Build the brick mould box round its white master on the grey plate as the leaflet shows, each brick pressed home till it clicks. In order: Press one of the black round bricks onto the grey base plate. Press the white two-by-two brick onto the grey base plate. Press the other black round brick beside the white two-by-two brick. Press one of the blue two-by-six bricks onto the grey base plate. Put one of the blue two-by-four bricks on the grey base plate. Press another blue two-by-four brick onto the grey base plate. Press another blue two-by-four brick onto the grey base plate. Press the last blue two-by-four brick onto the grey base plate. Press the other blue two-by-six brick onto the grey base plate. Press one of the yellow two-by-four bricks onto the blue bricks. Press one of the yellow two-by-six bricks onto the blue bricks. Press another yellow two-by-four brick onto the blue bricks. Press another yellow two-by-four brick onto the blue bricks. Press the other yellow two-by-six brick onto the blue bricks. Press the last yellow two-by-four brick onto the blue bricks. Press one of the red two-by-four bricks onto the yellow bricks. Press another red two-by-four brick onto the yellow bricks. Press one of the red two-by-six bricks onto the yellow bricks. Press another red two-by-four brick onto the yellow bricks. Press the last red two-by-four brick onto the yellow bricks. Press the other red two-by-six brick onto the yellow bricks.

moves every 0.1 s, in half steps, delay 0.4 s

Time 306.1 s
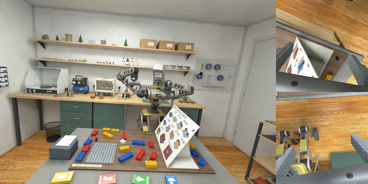C511 R498562539500600500402500479110e460527597 L576585529500600500598500521110e639547561

hold
R500496500 L500496500
R500486500e500486500 L500486500e500486500
R500472500e500470500 L500472500e500470500
R500460500e500460500 L500460500e500460500
R500450500e502456501 L500450500e498456501
R500452500e502456501 L500450500e498456501
R500456500e502458501 L500456500e500458500
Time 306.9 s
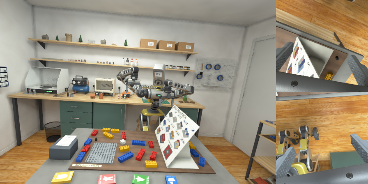C511 R498558539500600500402500479110e460524597 L576581529500600500598500521110e639543561

R500460500e500460500 L500460500e500460500
R500460500e500460500 L500460500e500460500
R500462500e498462499 L500462500e500460500
R500464500e498462499 L500464500e500460500
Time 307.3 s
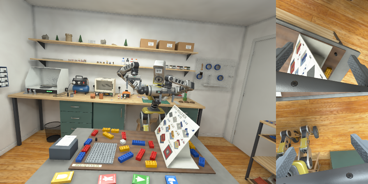C511 R497547539500600500402500479110e461514597 L576571529500600500598500521110e638534561

R500464500e500460500 L500462500e500462500
R500460500e500460500 L500460500e500462500
R500460500e500460500 L500460500e500460500
R500464500e498462499 L500466500e500462500
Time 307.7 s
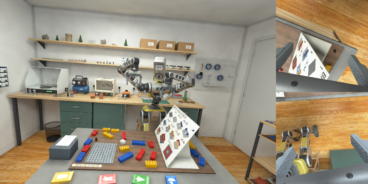C511 R498539539500600500402500479110e461505597 L576562529500600500598500521110e638525561

R500474500e496468499 L500476500e502468499
Re496482499 L500488500e502482499
R500498500
hold
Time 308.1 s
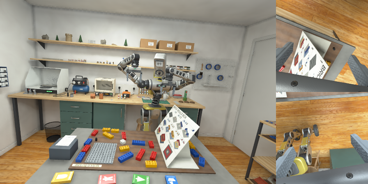C511 R498530539500600500402500479110e461497597 L576553529500600500598500521110e638516561

hold
hold
L511500505495496496460
L526506512488490490460
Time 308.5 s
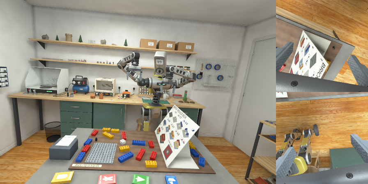C511 R498529539500600500402500479110e460494597 L576552529500600500598500521110e639514561

L549522525486482485460
L569540535483476480466
L569546533484478483500
L557542525489482486500
L535530517495486490500
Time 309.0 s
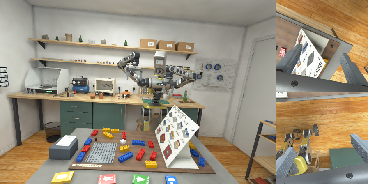C511 R497529539500600500402500479110e460494597 L580553531505600494596497526070e644512563

L516514509498492493500
L508504502
L502500501
L500500500
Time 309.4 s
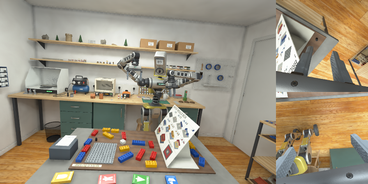C511 R498529539500600500402500479110e460494597 L594563538518597486590489542036e653513565

hold
hold
B501500497
B503500491
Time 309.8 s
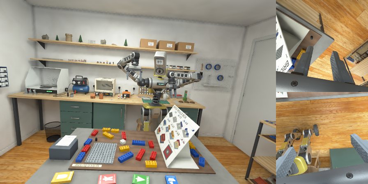C511 R498529539500600500402500479110e460494597 L595564539521597486589487544036e653513565

B505500485
B507500479
B510500473
B512500467
R498500499 B513499461
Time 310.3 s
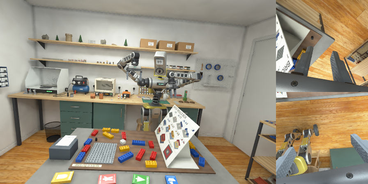C511 R496528540500600500402500481110e460494599 L594564537520597485590487542036e652513562

L498500499 B515499456
B517499451
B519499446
B520499441
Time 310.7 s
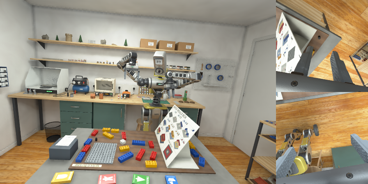C511 R489529542500600500400500490110e458494605 L586564531519597484593487534036e645513549

B521499437
R499500502 B523499434
B524498430
B525498427
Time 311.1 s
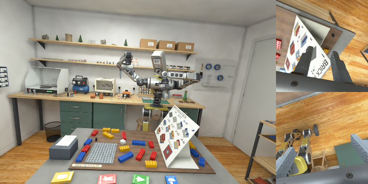C511 R477528548500600500400500506110e456494616 L571564522516597481597487519036e632513530

L498500501 B526498424
B527498422
B528498420
B528498418
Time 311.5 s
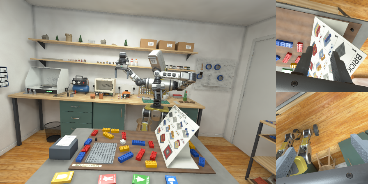C511 R463528559500600500404500527110e457495630 L549564514512597478599487498036e610513508

B528498417
R499500502 B528498417
B528498417
B528498418
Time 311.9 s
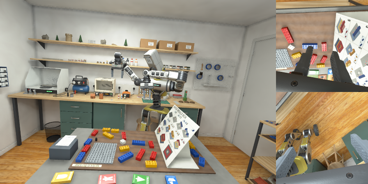C511 R450528576500600500413500550110e461495646 L522564510506597476596487474036e579513490

B528498419
B528498420
B527498422
B526498424
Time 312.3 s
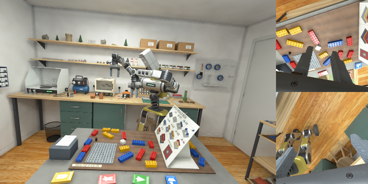C511 R441528596500600500429500570110e470495661 L494564514500597475586487450036e544513480

B525498426
B524498430
B523499434
B522499437
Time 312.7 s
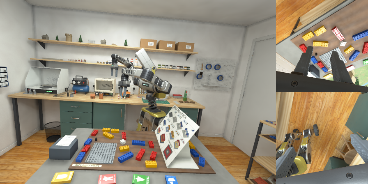C511 R437529616500600500448500586110e481495672 L469564524494597476571487430036e509513478

B520499441
R500500500 B518499446
B517499451
L501500498 B516500456
